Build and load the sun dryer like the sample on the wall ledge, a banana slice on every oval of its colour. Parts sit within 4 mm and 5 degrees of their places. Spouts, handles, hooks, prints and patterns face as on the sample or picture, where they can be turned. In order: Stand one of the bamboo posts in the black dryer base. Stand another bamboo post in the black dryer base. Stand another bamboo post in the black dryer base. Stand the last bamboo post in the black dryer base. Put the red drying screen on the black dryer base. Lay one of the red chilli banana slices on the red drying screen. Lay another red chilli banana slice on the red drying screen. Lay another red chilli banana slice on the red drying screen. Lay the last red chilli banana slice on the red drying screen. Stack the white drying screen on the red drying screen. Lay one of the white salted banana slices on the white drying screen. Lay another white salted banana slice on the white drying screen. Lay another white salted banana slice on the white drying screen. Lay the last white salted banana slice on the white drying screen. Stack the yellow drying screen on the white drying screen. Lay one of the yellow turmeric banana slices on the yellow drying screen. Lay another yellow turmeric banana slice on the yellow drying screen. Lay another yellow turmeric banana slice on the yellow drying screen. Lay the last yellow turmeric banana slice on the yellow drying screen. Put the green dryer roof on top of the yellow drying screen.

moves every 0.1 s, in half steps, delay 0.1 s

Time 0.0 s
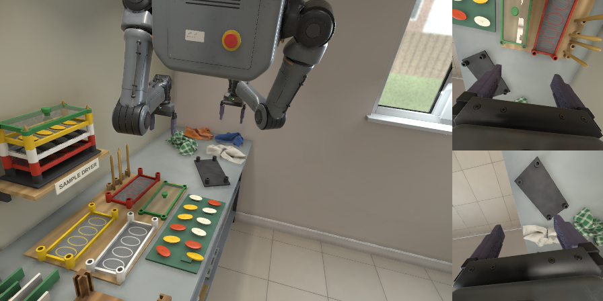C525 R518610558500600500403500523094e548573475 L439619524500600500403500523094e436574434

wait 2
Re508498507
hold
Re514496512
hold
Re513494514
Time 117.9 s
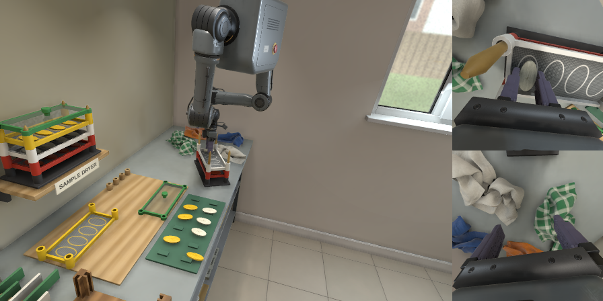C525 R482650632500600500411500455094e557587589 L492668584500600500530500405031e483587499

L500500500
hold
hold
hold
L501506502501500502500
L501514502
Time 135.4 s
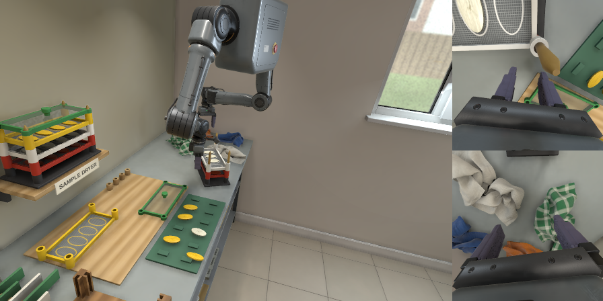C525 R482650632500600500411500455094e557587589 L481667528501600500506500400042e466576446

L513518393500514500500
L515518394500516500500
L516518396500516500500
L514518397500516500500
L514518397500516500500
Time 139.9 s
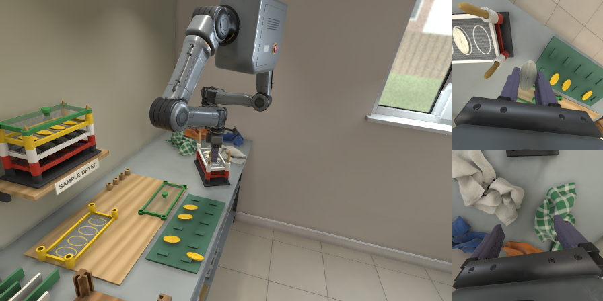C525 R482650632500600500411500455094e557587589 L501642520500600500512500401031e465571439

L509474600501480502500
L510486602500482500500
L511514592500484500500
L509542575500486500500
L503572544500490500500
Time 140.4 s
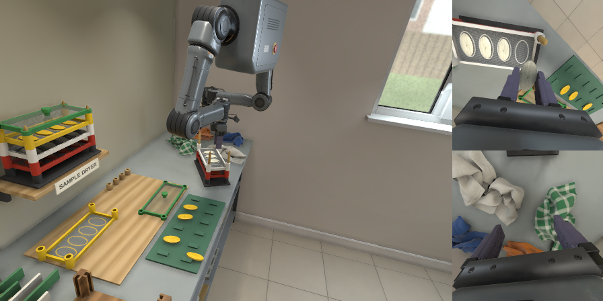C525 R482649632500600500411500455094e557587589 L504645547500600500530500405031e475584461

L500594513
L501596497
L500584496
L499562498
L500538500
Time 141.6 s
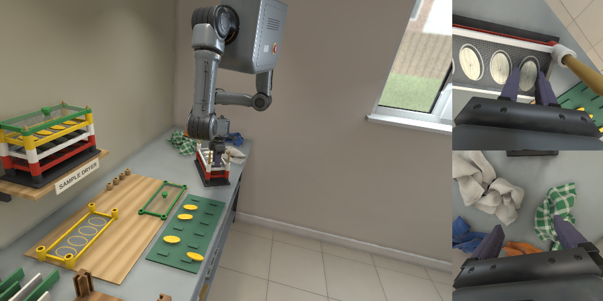C525 R482649632500600500411500455094e557587589 L504668547499600500530500405031e488585463

L502512499
L501508502500500500506
L500504500
hold
hold
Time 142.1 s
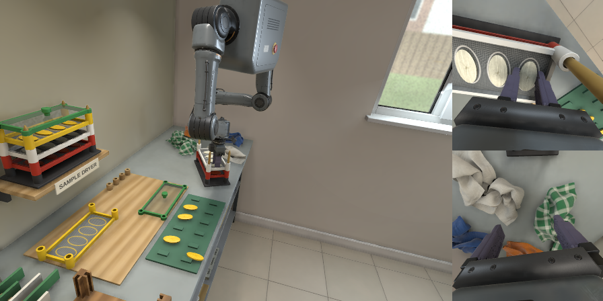C525 R482649632500600500411500455094e557587589 L504670547500600500530500405037e489585464

hold
hold
L496472502
L487448505500504500500
L455452513500516500500
L426470515500528500500
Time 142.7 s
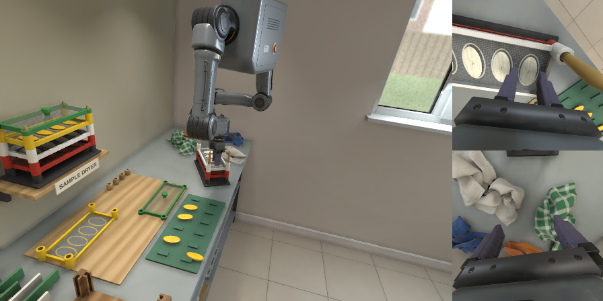C525 R482650632500600500411500455094e557587589 L502663548500600500527500404037e486585462

L414486492500534500500
L417498461500536500500
L428506439500536500500
L438510431500534500500
L441512425500534500500e524476448
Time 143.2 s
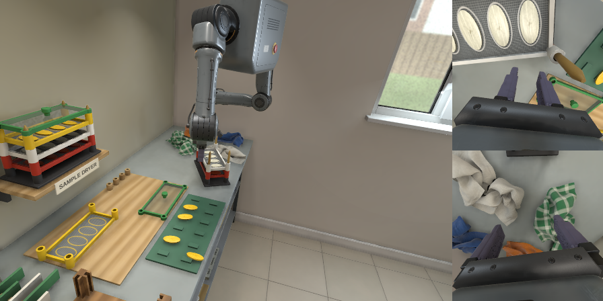C525 R482649632500600500411500455094e557587589 L479662537500600500492500400037e492581452

L440512419500536500487
L438512415500536500500
L442514418500536500500
L442514418500536500500
L441514416498536501500e489482467
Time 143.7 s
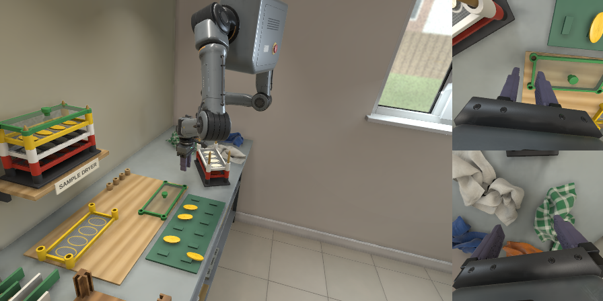C525 R482650632500600500411500455094e557587589 L464665517500600500461501408024e499575442

L445512416498536501500e473480462
L444510417500536500500e466478462
L445512416500534500500
L444514417500534500500
L444514417500536500500
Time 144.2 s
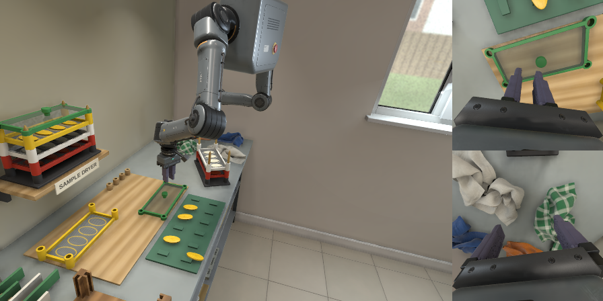C525 R482649632500600500411500455094e557587589 L448668494500600500432500426024e489569431

L444512417500536500500
L444512414500536500500
L443512415500536500500
L443512415500536500500
L444512417500536500500
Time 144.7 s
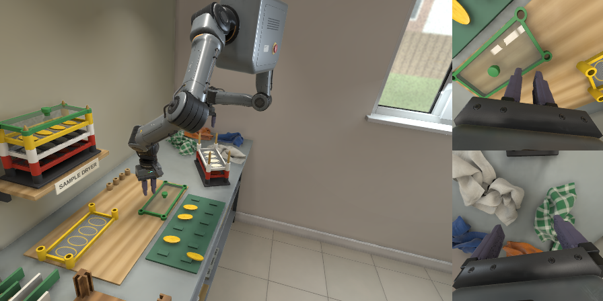C525 R482649632500600500411500455094e557587589 L431672468500600501410500457024e475559422

L445512416500536500500
L445512416500534500500
L445514416498534501500
L444516417498534501500
L445518416498536501500
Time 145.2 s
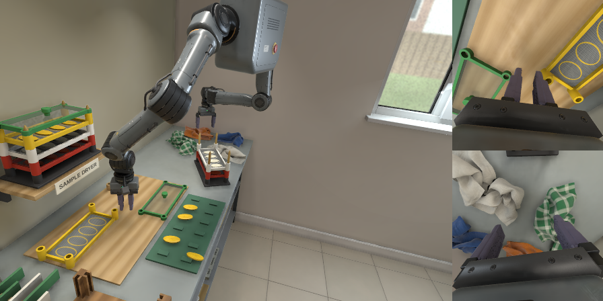C525 R482650632500600500411500455094e557587589 L417676447500600500401500487024e464554421

L444520417497536499500
L450520425499532498500
L457518437502528499500
L469512451500522500500
L480508468500514500500
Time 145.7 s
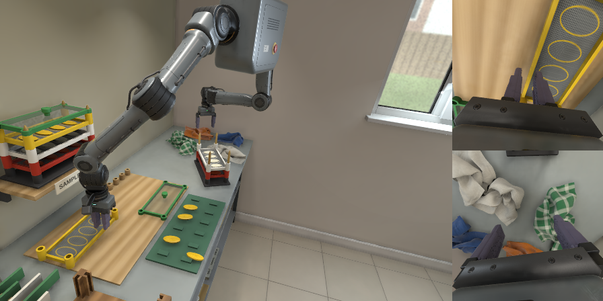C525 R482649632500600500411500455094e557587589 L404681426501600500401501517024e452556428

L491504484500508500500
L497502495
hold
hold
L502518499498498501500
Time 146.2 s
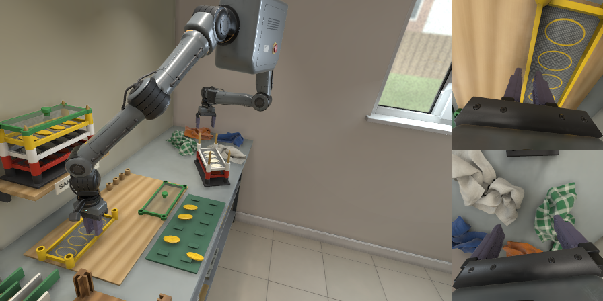C525 R482650632500600500411500455094e557587589 L402681423501600500402501522024e451557430

L501536497499498503500
L501536502499498503500
L500526500
L499514498
hold
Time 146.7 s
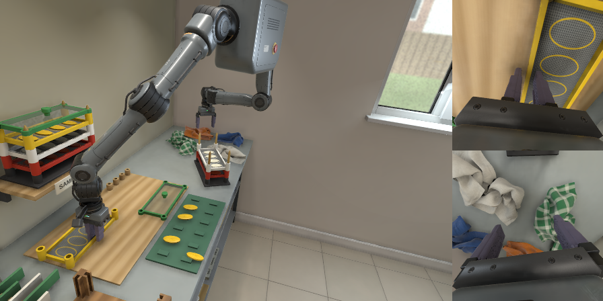C525 R482649632500600500411500455094e557587589 L402689423500600500402500521024e448562438

hold
L499500498500500500476
hold
hold
hold
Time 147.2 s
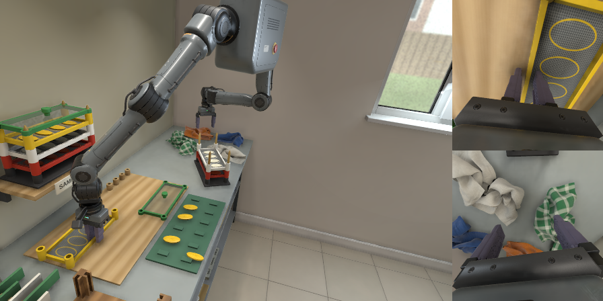C525 R482649632500600500411500455094e557587589 L402689423500600499402500521024e448562438

hold
hold
hold
hold
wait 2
L502470499
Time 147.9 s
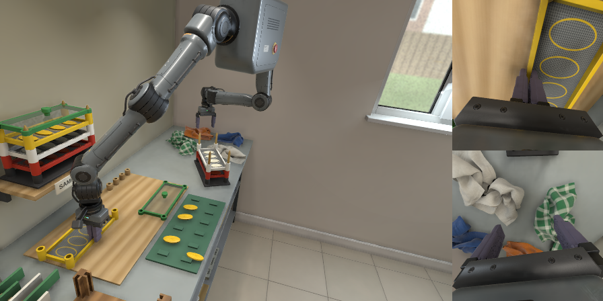C525 R482649632500600500411500455094e557587589 L402689423500600499402500521007e448562438

L507442505
L522432520500498500500e549448419
L540436544502494499500e552448428
L559448563502494499500
L569462572500494500500
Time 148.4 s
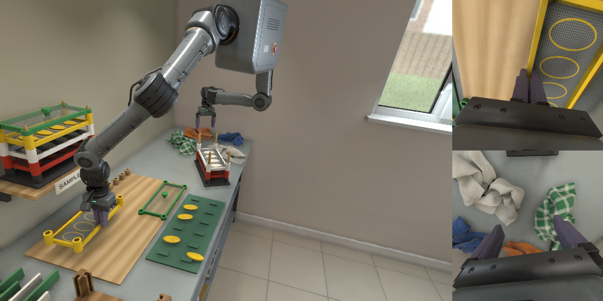C525 R482649632500600500411500455094e557587589 L410673431500600499402500517007e460549419

L573470576500492500500
L571472577503492501500
L571472576503492501500
L572472575502492499500
L572472575502492499500
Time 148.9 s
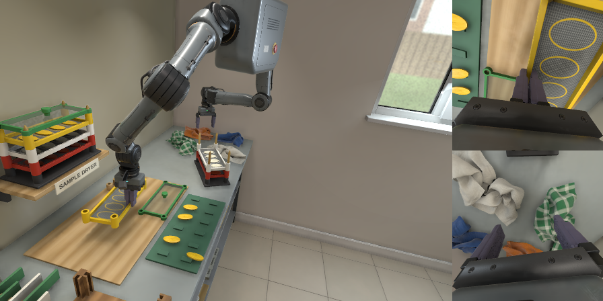C525 R482650632500600500411500455094e557587589 L430665452499600499400500509007e468543412

L574472574500490500500
L574472574500492500500
L572472575502494499500
L571472576502492499500
L569472576500492500500
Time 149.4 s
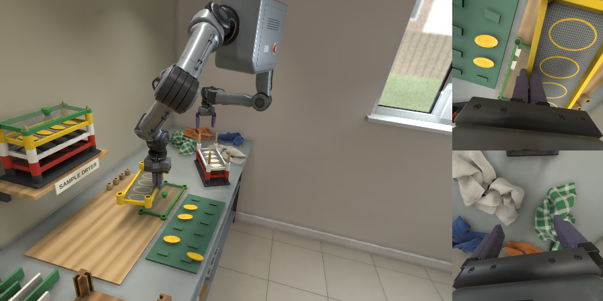C525 R482650632500600500411500455094e557587589 L452656475500600499400500500007e475545412

L570472578500492500500e542538518
L566470580500492500500
L564470581500492500500
L561470583500492500500
L559472584500492500500e569558551
